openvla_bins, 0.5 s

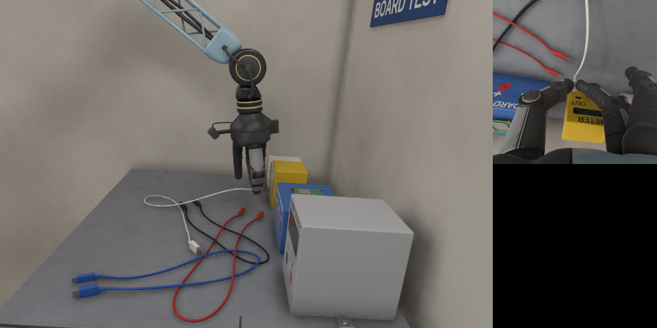R 22 47 923, 8 95 30, -15 -28 95, 1, tips 0 -14 176, 30 94 176, 0 11 178, -30 95 176. Camera 378, 7 -95 -29

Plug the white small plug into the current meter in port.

123 113 124 113 152 121 0 128 128 128 128 128 128 128 128 128 128 128 128
